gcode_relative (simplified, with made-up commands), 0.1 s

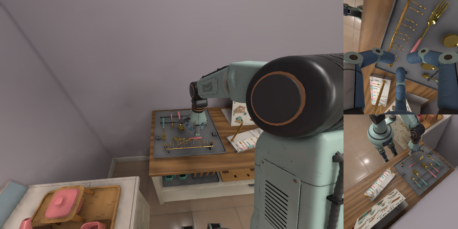R 455 54 155, -8 -4 -100, 99 -8 -8, 23, tips 0 -20 133, 17 10 133, -17 10 132. Base. Head -3 44. Camera 55 205 673, 72 -4 -69, -6 -100 0

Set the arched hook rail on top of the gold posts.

G91 G1 X-1.4 Y5.7 Z1.3 A0.8 B2.9 C1.5 S23.5
